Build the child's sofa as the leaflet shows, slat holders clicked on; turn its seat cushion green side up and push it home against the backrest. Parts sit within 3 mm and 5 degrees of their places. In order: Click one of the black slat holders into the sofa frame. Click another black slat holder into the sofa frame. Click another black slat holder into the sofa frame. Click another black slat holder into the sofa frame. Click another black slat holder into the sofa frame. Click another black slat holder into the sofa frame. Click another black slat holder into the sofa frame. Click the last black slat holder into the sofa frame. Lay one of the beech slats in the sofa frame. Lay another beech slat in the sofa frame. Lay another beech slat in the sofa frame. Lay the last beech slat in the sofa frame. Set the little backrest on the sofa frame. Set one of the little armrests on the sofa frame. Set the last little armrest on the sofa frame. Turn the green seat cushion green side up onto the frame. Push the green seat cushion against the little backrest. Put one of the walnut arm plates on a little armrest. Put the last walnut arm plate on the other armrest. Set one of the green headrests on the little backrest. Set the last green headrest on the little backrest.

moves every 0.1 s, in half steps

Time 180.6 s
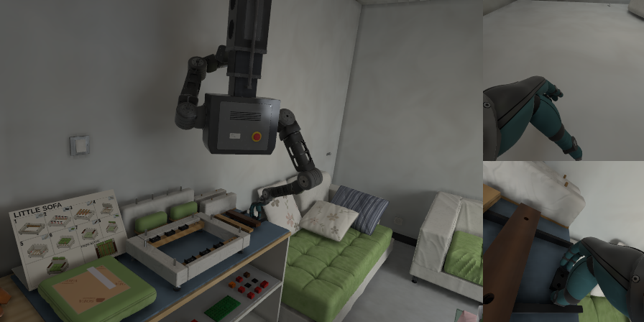C514 R542708717500600500449500586055t515512624i524582625m506582625r490540566e598613632 L495488768432555548460527412096t515512623i521394624m504394625r487393622e442491682

hold
Rt500507500i500494500m500494500
Rt500505500i500498500m500498500
Rt501518498i499492500m500492499r500500498
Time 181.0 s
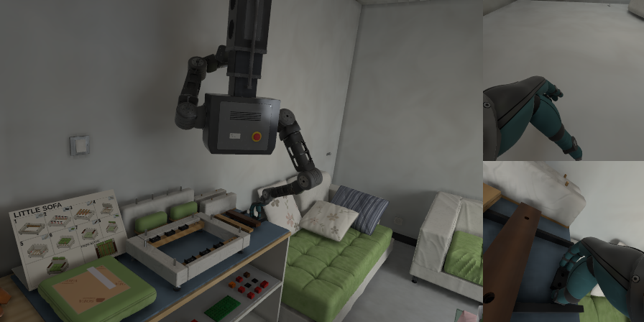C514 R541708716500600500449500586047t515516624i524578625m506578625r490540566e598613632 L495488768432555548460527412096t515512623i521394624m504394625r487393622e442491682

Rt500504500i500495500m500495500r500500499
Rt500498500i500499500
Rt501512498i500493499m500494499
Rt503531491i499487497m500488496r500500497
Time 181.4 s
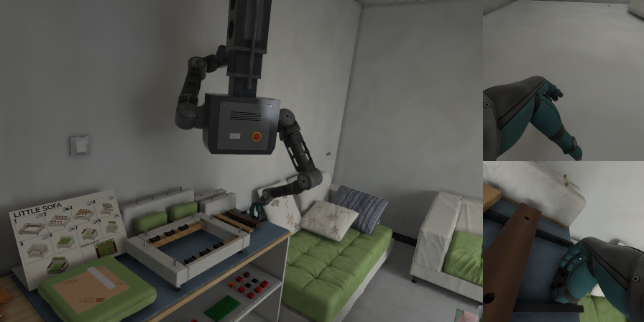C514 R541708716500600500449500586043t515517624i524576625m506575625r490540565e598613632 L495488768432555548460527412096t515512623i521394624m504394625r487393622e442491682

Rt504543484i498480495m499483494
hold
Rt504541484i498478494m499480493r500500497
Rt504540485
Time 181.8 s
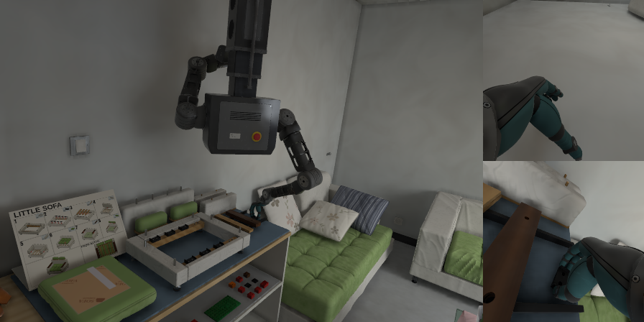C514 R541708716500600500449500586040t515521624i524576625m506576625r490540562e598613632 L495488768432555548460527412096t515512623i521394624m504394625r487393622e442491682

Rt504538486i498479495m500481494r500500497
Rt503535488i498481496m500483495r500501497
Rt503532489i498483496m499485495
R500494500t503529491i499485497m499486496r500501498
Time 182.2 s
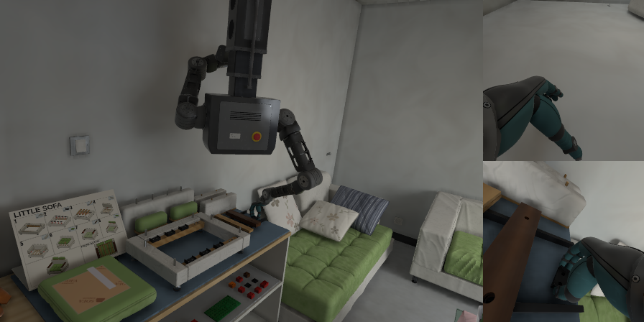C514 R541708716500600500449500586040t515521624i524576625m506576625r490541558e598613632 L495488768432555548460527412096t515512623i521394624m504394625r487393622e442491682

R500484500t503527492m499487496r500501498
R498470498500498500500i499486498
R491458491500494500500t502526493r500501499
R479450483500488500500
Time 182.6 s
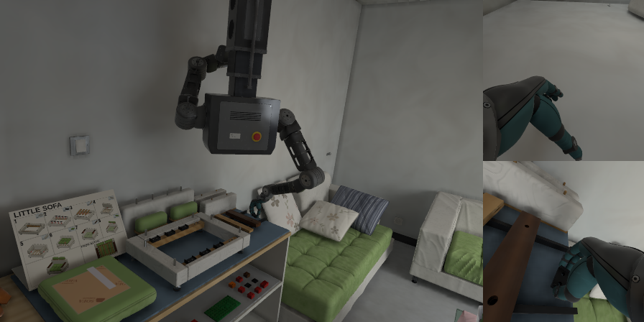C514 R540701715500600500447500585040t515521624i524576626m506576625r490542556e600611631 L495488768432555548460527412096t515512623i521394624m504394625r487393622e442491682

R468450470500480500500
R455454459500470500500
R445462450500464500500t502528492i498485497
R439468446500460500500t502529491
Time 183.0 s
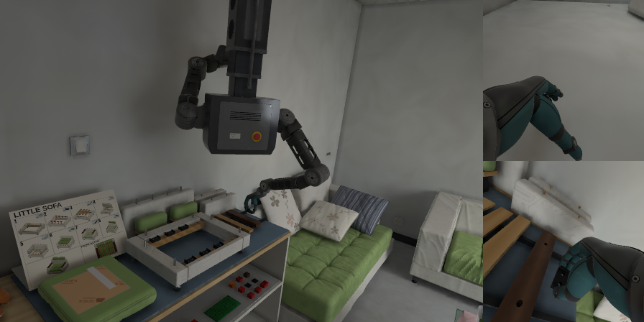C514 R531693707501600501430500572040t515520624i524576626m506576625r490543556e606607632 L495488768432555548460527412096t515512623i521394624m504394625r487393622e442491682

R438472444498460500500t503530491i498484497m500486496
R436474444498460502500t503531491e516498529
R435474446500460502500t503532490i499483496m500485495e510502531
R436474444500460502500
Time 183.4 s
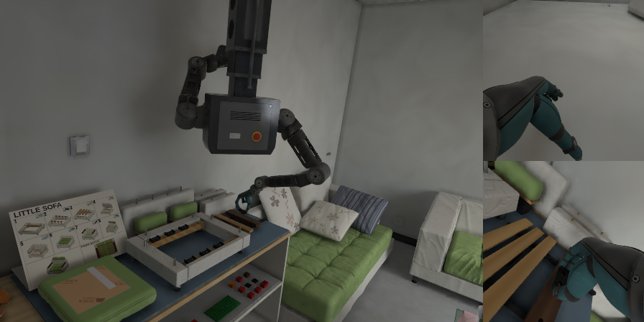C514 R518688695500600501413500550040t515521624i524575625m507576625r490543556e609606637 L495488768432555548460527412096t515512623i521394624m504394625r487393622e442491682

R438474444500460500500
R436474444498460500500t503531491m499486496
R436474444498458500500
R437474446498458500500
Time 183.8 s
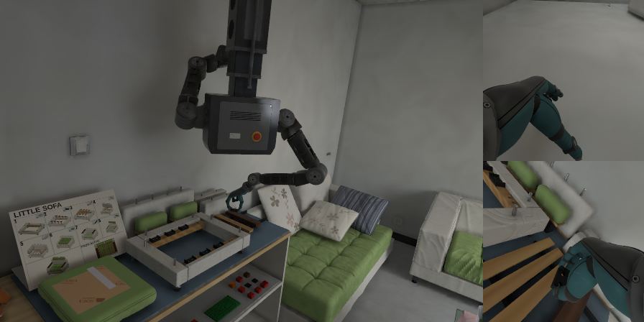C514 R505682684501600501403501523040t515520624i524575625m506575625r490543556e609609644 L495488768432555548460527412096t515512623i521394624m504394625r487393622e442491682

R438474444500460502500t503530491i498485497
R434474443500460502500
R436474442498460502500
R435474446498460500500
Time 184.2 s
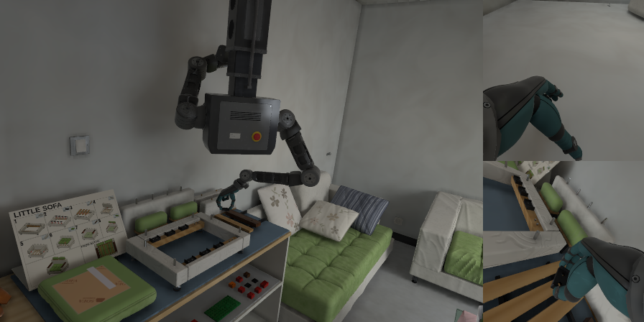C514 R493677672500600501400500495040t515520624i523575625m506575625r490543556e603614651 L495488768432555548460527412096t515512623i521394624m504394625r487393622e442491682

R438474444498460500500e449534521
R436474444500460500500
R436474442500460500500
R436476444498460500500
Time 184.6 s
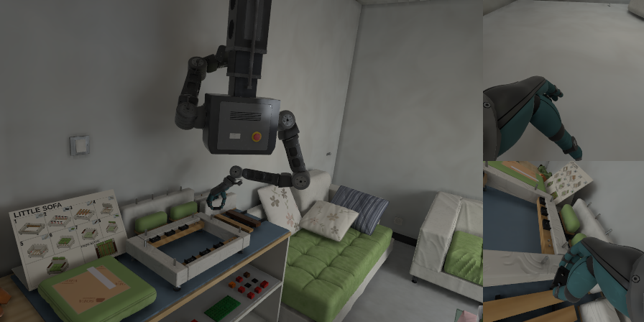C514 R480672660501600501405501468040t515520624i523575625m506575625r490543556e592621655 L495488768432555548460527412096t515512623i521394624m504394625r487393622e442491682

R435480446498460502500
R436488444498460502500
R438496444500460500500
R438506444500460500500
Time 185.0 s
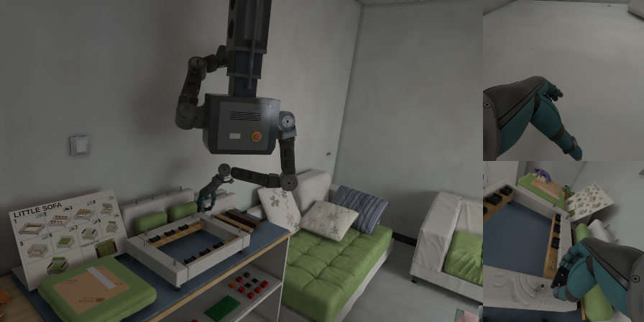C514 R467671649501600501418501443040t515520624i523575625m506575625r490543556e576626660 L495488768432555548460527412096t515512623i521394624m504394625r487393622e442491682

R437516446500460500500
R443522450498464500500
R451524457498470500500
R466522468498478500500
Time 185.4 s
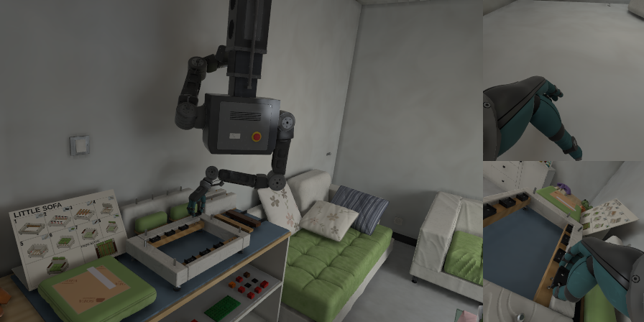C514 R456675639501600501434501425040t515520624i523575625m506575625r490543556e560628663 L495488768432555548460527412096t515512623i521394624m504394625r487393622e442491682

R479518481500486502500
R489512491500492502500
hold
hold
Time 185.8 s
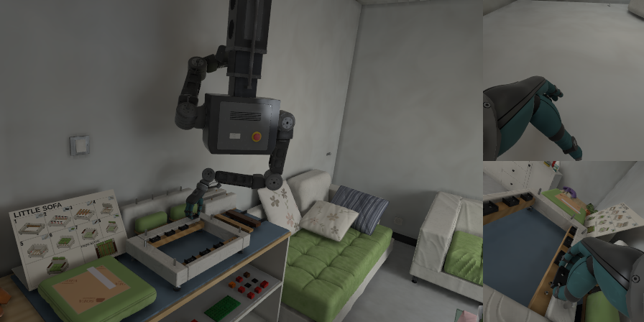C514 R454677638500600501438501422040t515520624i523575625m506575625r490543556e555628663 L495488768432555548460527412096t515512623i521394624m504394625r487393622e442491682

hold
hold
R504504500e505500492
R508510503
R514518503500500498500
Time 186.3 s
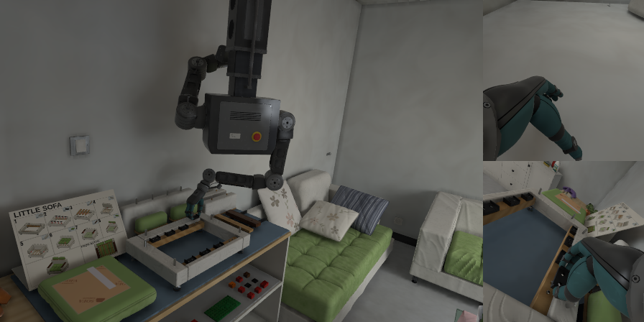C514 R455678638500600500438500422040t515520624i523575625m506575625r490543556e556628662 L495488768432555548460527412096t515512623i521394624m504394625r487393622e442491682

R516524507500500498500
R514526505
R510526503
R504524500
